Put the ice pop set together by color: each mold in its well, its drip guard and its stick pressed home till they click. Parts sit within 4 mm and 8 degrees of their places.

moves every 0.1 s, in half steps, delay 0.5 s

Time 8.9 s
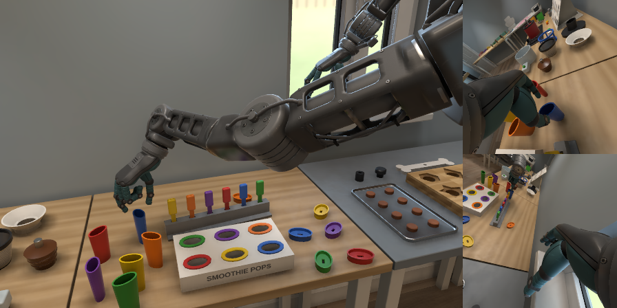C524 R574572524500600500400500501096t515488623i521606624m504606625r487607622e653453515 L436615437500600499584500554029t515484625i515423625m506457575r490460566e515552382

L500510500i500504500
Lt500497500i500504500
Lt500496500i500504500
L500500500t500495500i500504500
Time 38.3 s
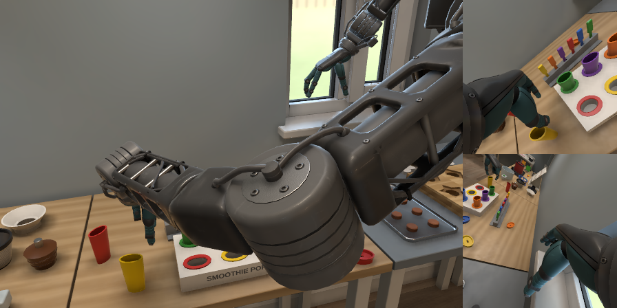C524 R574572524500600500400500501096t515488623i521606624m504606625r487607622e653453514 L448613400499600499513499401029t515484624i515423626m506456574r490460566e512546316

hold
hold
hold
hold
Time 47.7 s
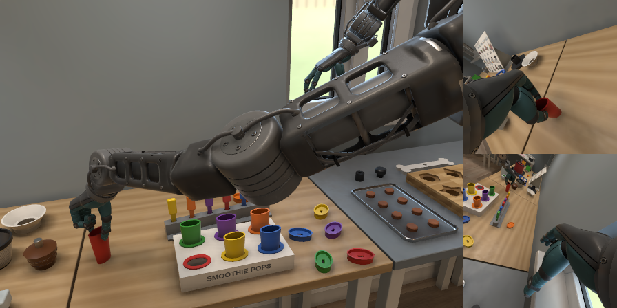C524 R574572524500600500400500501096t515488623i521606624m504606625r487607622e653453515 L416622420498600495587500451013t515474624i515436625m506456571r490460563e507551355

L610498470501546498500
L609500468501548498500
L607500468503546495500m500500497r500499498
L606500469503544495500e527478427
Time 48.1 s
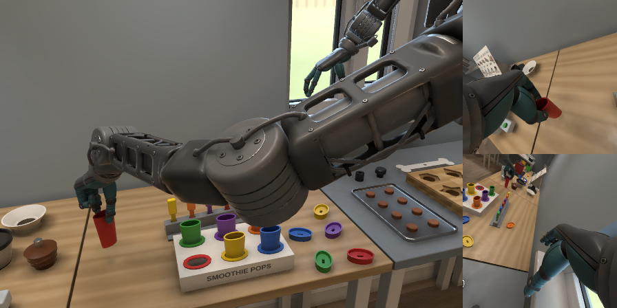C524 R574572524500600500400500501096t515488623i521606624m504606625r487607622e653453515 L427609416496600495577500436013t515474624i516436626m506456568r490460560e507549336

L598500473501538496500e523476438
L587500476501532498500m500499499r500499499e522480449
L571504480501524498500e519482460
L556506484501516498500e515488471
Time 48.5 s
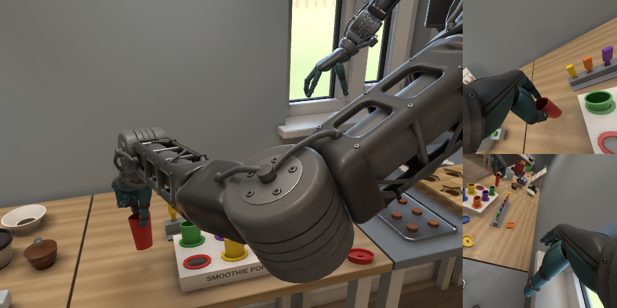C524 R574572524500600500400500501096t515488623i521606624m504606625r487607622e653453515 L451608410496600497551500414013t515474624i516436626m506456565r490459557e514548315

L537506490501510498500
L523506494499506498500
L510504497
hold
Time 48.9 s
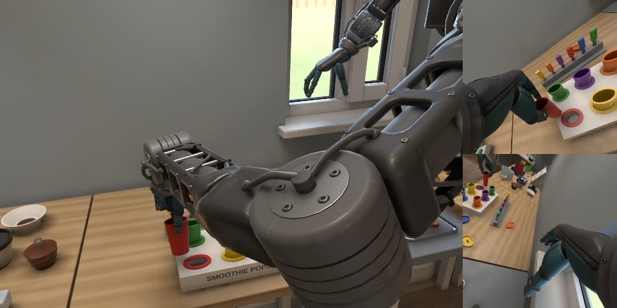C524 R574572524500600500400500501096t515488623i521606624m504606625r487607622e653453514 L470609404497600499529500404013t515474624i516436626m506455563r490458556e518543304

hold
hold
hold
L501504502501492502500
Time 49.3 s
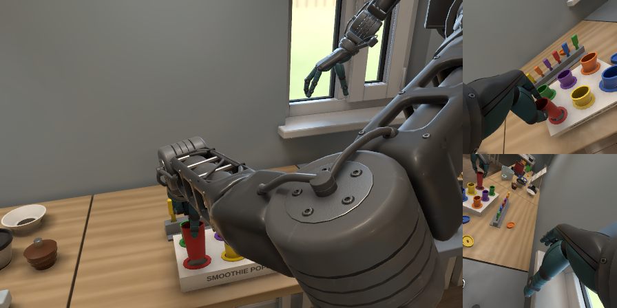C524 R574572524500600500400500501096t515488623i521606624m504606625r487607622e653453514 L476610403498600499524499403013t515474624i516436626m506455563r490457556e520542301

L501512502500486506500
L502530501500490506500
L502542499501496502500
L500542500
L500536500
L500524500
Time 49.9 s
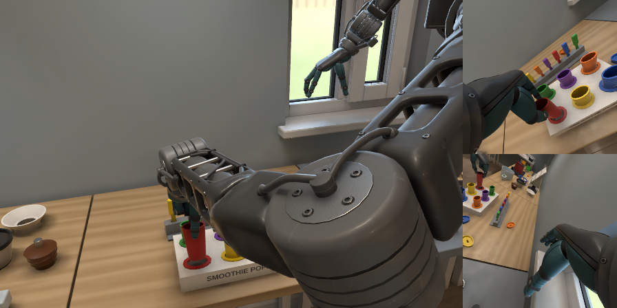C524 R574572524500600500400500501096t515488623i521606624m504606625r487607622e653453514 L476611403496600499529500404013t515474624i516436626m506455563r490457556e521543301

L500514500
hold
L500502500
hold
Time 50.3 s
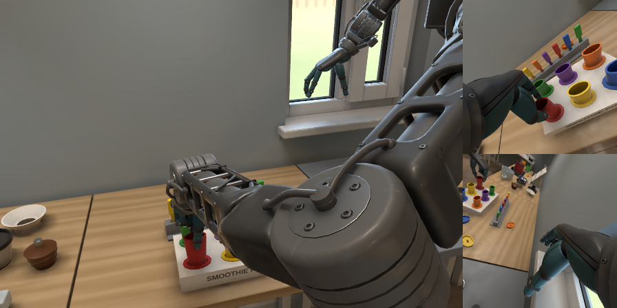C524 R574572524500600500400500501096t515488623i521606624m504606625r487607622e653453514 L476619403495600499531500405013t515474624i516436626m506455563r490457556e521546302

Lt503488497r500499500
Lt502491498i501509498
L500498500t500497499i500503499r499500500
Lt499501500i500499500r500501500
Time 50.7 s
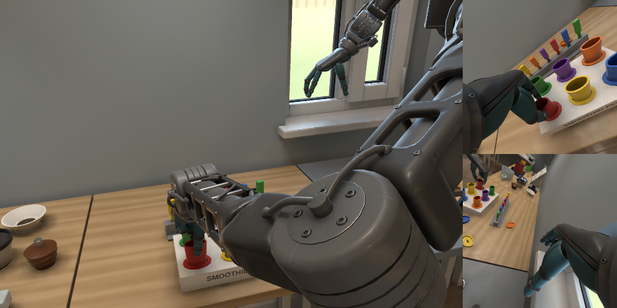C524 R574572524500600500400500501096t515488623i521606624m504606625r487607622e653453514 L476621403495600499531500405013t515474624i516436626m506455563r490457556e522547303

Lt499503500i500497500
L500498500t499505500i500495500
L500496500t500517500i500482499m500501505r500501504
L500490500t500514500m500501506r500501505
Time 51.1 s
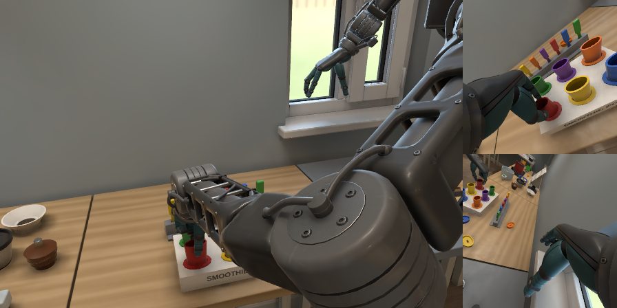C524 R574572524500600500400500501096t515488623i521606624m504606625r487607622e653453514 L476621403495600499531500405014t516474624i515435626m506455563r490457556e522547303

L505470503t501509500i500488500m500500506r500501505
L517454508500502500500i500497500m500500506r500501506
L550462526500508500500m500500506r500501505
L586480546500512500500r500501504
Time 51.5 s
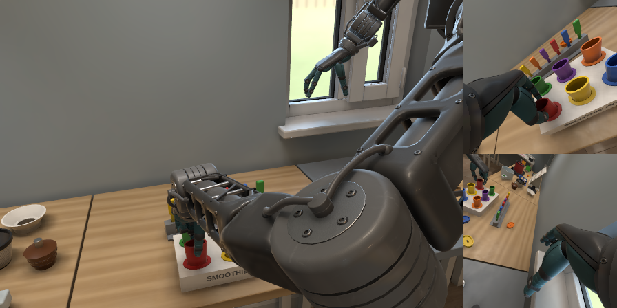C524 R574572524500600500400500501096t515488623i521606624m504606625r487607622e653453514 L476621403495600499531500405023t514480624i515429626m506456563r490458556e522547302

L605494555499516498500r500500502
L607498555499520498500
L605500555499522498500
L606500557499524498500
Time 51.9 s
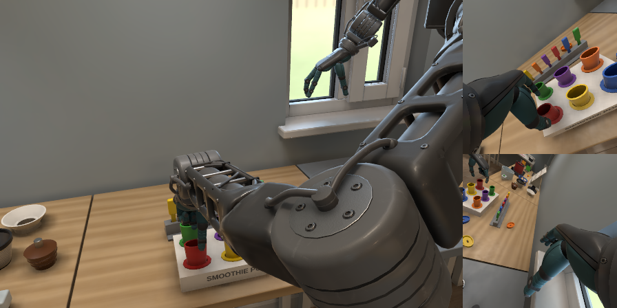C524 R574572524500600500400500501096t515488623i521606624m504606625r487607622e653453514 L481613405495600499529501404038t515490624i515417625m506456572r490460564e521545301

L608500557499524498500e495532543
L607502555499524498500
L603510554501524498500
L598522553501522498500
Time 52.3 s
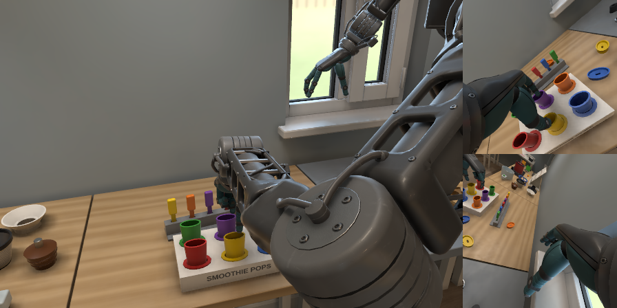C524 R574572524500600500400500501096t515488623i521606624m504606625r487607622e653453514 L503613417496600499515500401038t515490624i515417625m506456574r490460566e522551306

L576548540499520498500
L548570525499516498500
L523574510499510498500
L512564505500508500500
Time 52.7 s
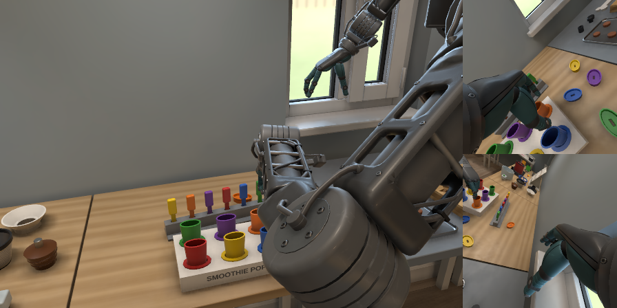C524 R574572524500600500400500501096t515488623i521606624m504606625r487607622e653453515 L527614430497600500497500400038t515489624i515417625m506456574r490460566e521559316

L503546503
L500530500502502499500
L499514498
hold
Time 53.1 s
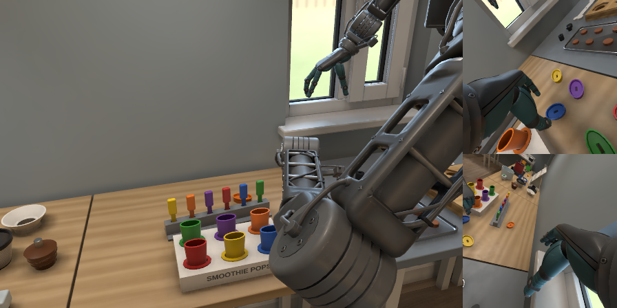C524 R574572524500600500400500501096t515488623i521606624m504606625r487607622e653453515 L539627436498600500485499401038t515489624i515417625m506456574r490460566e524567324

L500500500
L500500500
hold
hold
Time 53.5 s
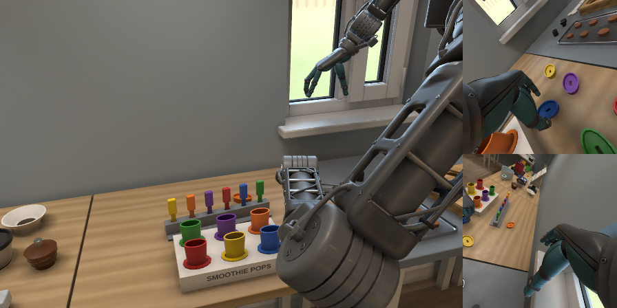C524 R574572524500600500400500501096t515488623i521606624m504606625r487607622e653453515 L539634436498600500482500402038t515489624i515417625m506456574r490460566e526568325

L500512500498502501500t500495500i500505500
L498524501
L501528502i500505500
L501524502t500496500i500505500
L500516500i500505500
L498508501t500496500i500505500
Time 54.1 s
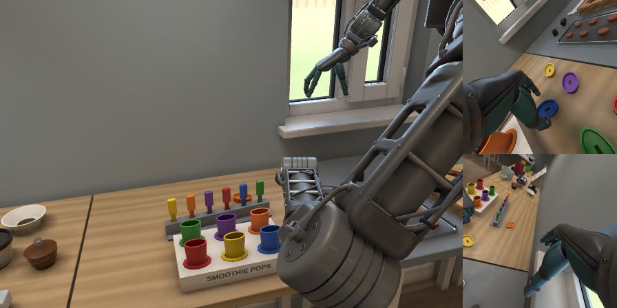C524 R574572524500600500400500501096t515488623i521606624m504606625r487607622e653453515 L539635436498600500482499402037t515489624i515418625m506456574r490460566e526568325

L500504500t500496500i500505500
Lt500496500i500505500
Lt500496500i500505500
Lt500496500i500505500
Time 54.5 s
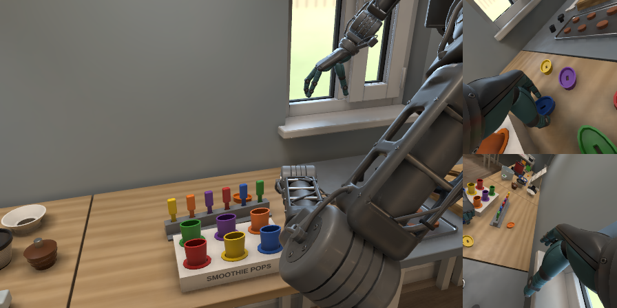C524 R574572524500600500400500501096t515488623i521606624m504606625r487607622e653453515 L539640436498600499482499402028t515483624i515425625m506456574r490460566e527570326

Li500503499
L500494500t500492498i501507498m500500498r500500498
L499472498500498500500t500488497i501511497m500500497r500500497
L498442499500494500500
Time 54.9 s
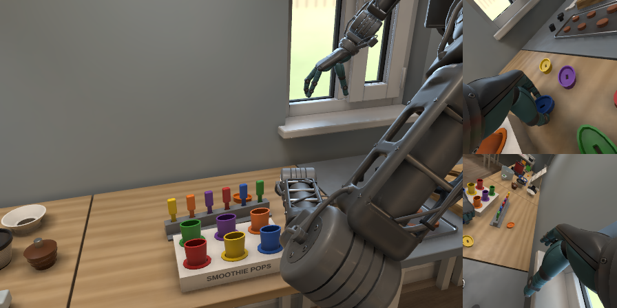C524 R574572524500600500400500501096t515488623i521606624m504606625r487607622e653453515 L539640436498600500482499402022t516480625i515430626m506456574r490460566e527570326

L492412494500484500500i501512498m500500497r500500497
L484394486500476500500m500500497r500500497e486474471
L466402463500470500500m500500497
L447422446500466500500m500500497r500500497
L437458434499468498500
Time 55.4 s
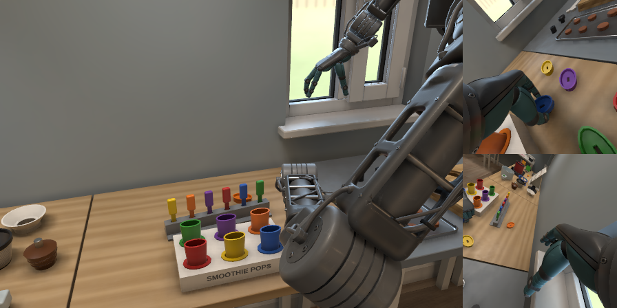C524 R574572524500600500400500501096t515488623i521606624m504606625r487607622e653453515 L539632436498600500485499401019t515478624i515431625m506456571r490460563e526569325

L434488430499474498500t501489498m500500497r500499497
L441502439500480500500
L455506452500486500500m500500497r500499498
L470506471500492500500
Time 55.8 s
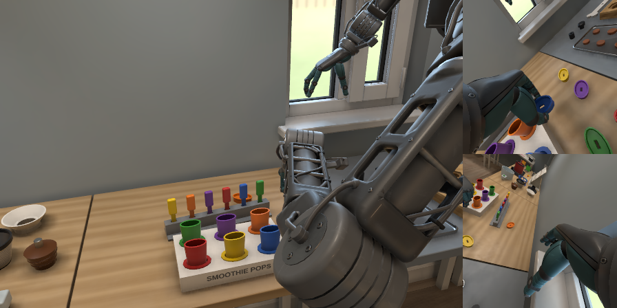C524 R574572524500600500400500501096t515488623i521606624m504606625r487607622e653453515 L532614429498600500506500400020t515478624i515431626m507456568r490459560e524562315

L481508482498496501500
L492506492m500499499r500499499
hold
hold
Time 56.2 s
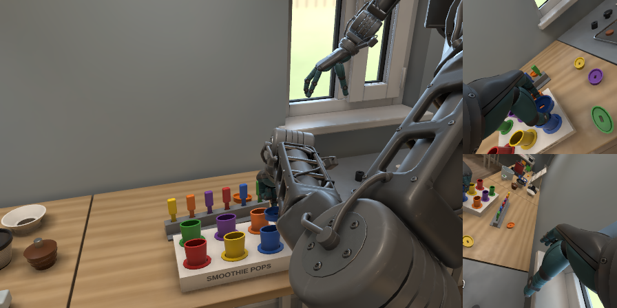C524 R574572524500600500400500501096t515488623i521606624m504606625r487607622e653453515 L519612415499600500522500402020t515478624i515431626m507456564r490458557e526553302

hold
hold
L502504499504498501500
L504510501506498500500
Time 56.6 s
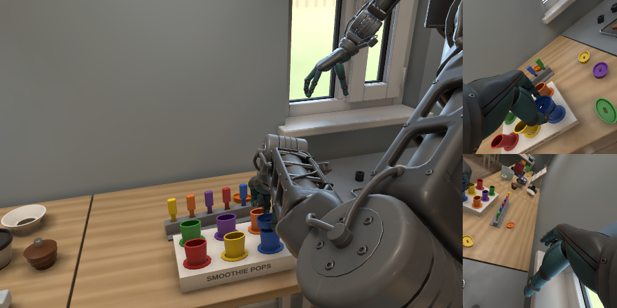C524 R574572524500600500400500501096t515488623i521606624m504606625r487607622e653453515 L517613413498600499523499403020t515478624i515431626m507455563r490457556e527551301

L502514499504498501500
L501514502
L500514500
L500514500
hold
L500502500
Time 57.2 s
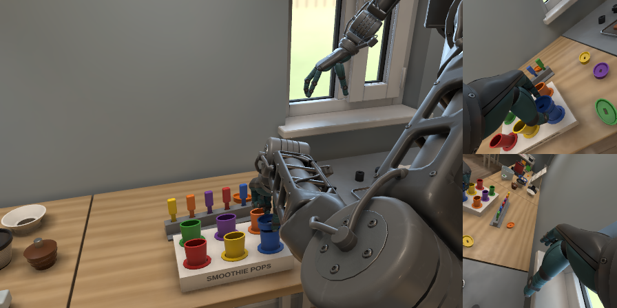C524 R574572524500600500400500501096t515488623i521606624m504606625r487607622e653453515 L518615413498600502524502403020t515478624i515431626m507455563r490457556e528552300

hold
hold
Lt501492499i501509498
Lt500497500i500503500
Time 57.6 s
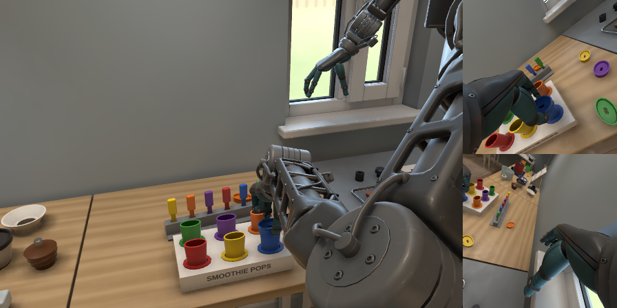C524 R574572524500600500400500501096t515488623i521606624m504606625r487607622e653453515 L517618414498600502524502403020t515478624i515431626m507455563r490457556e528553300

L500500500502502499500t500501500i500499500
Lt500503500i500497500
L500498500500500500500t500505500i500495500
L500492500t500513500i500485499m500501505r500502504
L500478500t500509500i500488500m500502507r500501505
L499470502t500505500i500493500m500502508r500501505
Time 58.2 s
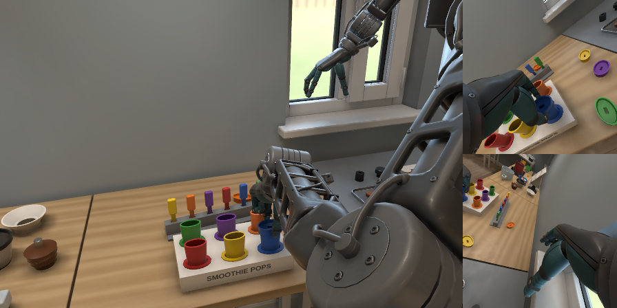C524 R574572524500600500400500501096t515488623i521606624m504606625r487607622e653453515 L517618414498600503524503403022t515479624i515430626m507455563r490457556e529553300

L494472518502500501500i500499500m500500506r500501506
L492480533504500501500m500499504r500501505
L489492538504500501500r500501504
L490502534504500501500m500500502r500500502
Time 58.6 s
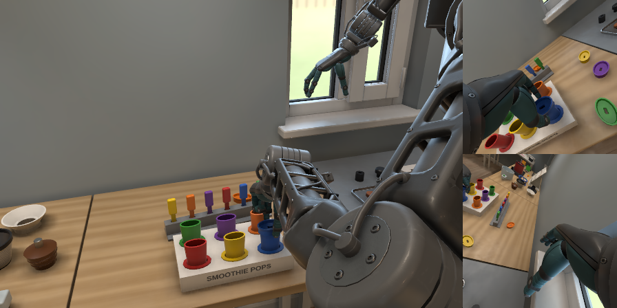C524 R574572524500600500400500501096t515488623i521606624m504606625r487607622e653453515 L518615414498600503524503403037t515489624i515418625m507456567r490459559e528552300

L495516520502500501500
L500524506
L503528495
L504528491502500499500
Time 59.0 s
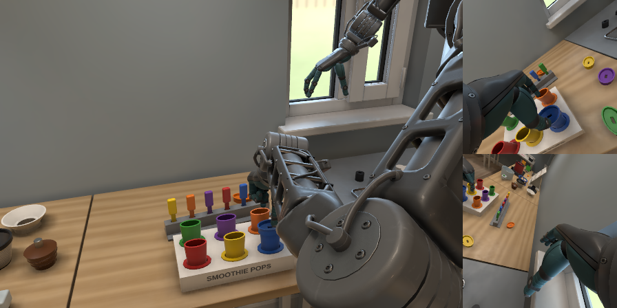C524 R574572524500600500400500501096t515488623i521606624m504606625r487607622e653453515 L515611420497600505524506403038t515489624i515417625m507456573r490460565e526554303

L503530487
L505534486
L505534488
Lt499501501
